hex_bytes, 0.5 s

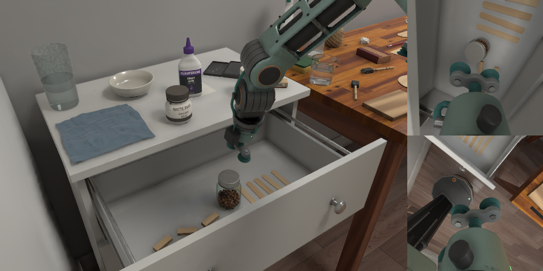R 413 264 643, -13 99 1, 12 0 99, 40. L 74 508 664, -13 96 25, 54 28 -80, 40. Camera 1443, -1 57 82, 100 3 0

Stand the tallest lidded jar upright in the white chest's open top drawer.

8008008008008008000008077EF4D4AF0858803000
